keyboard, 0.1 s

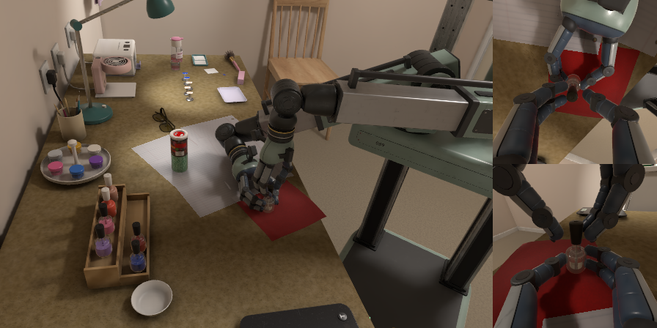R 108 634 721, 46 23 -86, -88 -3 -48, 23, tips 0 -19 145, 12 22 147, -12 21 146. L 111 583 717, 0 100 0, 76 0 65, 22, tips 0 20 146, 12 -18 147, -12 -19 147. Camera 656, 5 58 81, 100 -8 0

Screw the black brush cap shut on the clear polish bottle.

R> x15
